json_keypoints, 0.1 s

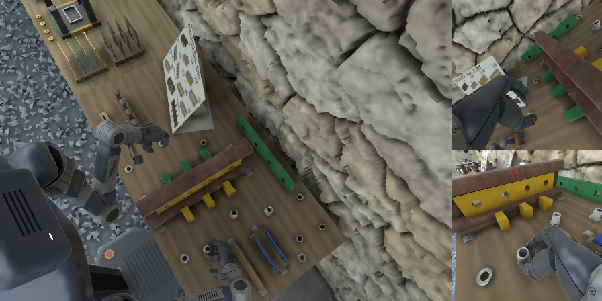R 356 -145 32, -41 49 -77, 77 64 0, 10, tips 15 29 124, 15 63 125, 7 45 62, -10 43 56, -22 41 51. L 382 252 223, 0 0 -100, -100 0 0, 32, tips 15 -23 124, 23 -70 125, 7 -71 125, -10 -40 66, -21 -39 59. Base. Camera 273 -241 1286, 27 30 -91, 83 -56 7
{"right": {"points": [405.3, -203.7, 124.1, 344.7, -154.6, 31.7, 367.8, -135.4, 31.6], "thumb": [14.6, 29.2, 124.1], "index": [15.4, 63.4, 125.4], "middle": [6.7, 44.9, 62.5], "ring": [-10.0, 42.5, 55.8], "little": [-21.8, 41.5, 50.8]}, "left": {"points": [381.5, 252.7, 343.3, 355.8, 252.2, 223.2, 407.9, 252.1, 223.4], "thumb": [15.2, -23.1, 124.4], "index": [23.4, -69.7, 124.9], "middle": [6.6, -70.7, 125.5], "ring": [-9.7, -40.5, 65.8], "little": [-20.9, -39.4, 59.4]}, "base": [0.0, 0.0, 0.000]}

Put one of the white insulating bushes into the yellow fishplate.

{"right": {"points": [398.5, -196.6, 150.1, 347.4, -154.5, 49.5, 363.2, -142.4, 48.5], "thumb": [16.9, 47.1, 118.6], "index": [17.5, 46.6, 120.3], "middle": [6.7, 45.0, 62.4], "ring": [-10.5, 42.1, 56.2], "little": [-21.1, 40.6, 51.5]}, "left": {"points": [381.2, 253.0, 343.3, 355.3, 252.4, 223.2, 407.8, 252.3, 223.4], "thumb": [14.5, -22.4, 124.4], "index": [23.4, -69.8, 124.9], "middle": [7.3, -70.8, 125.4], "little": [-21.5, -39.5, 59.0]}, "base": [-0.1, -0.1, 0.000]}
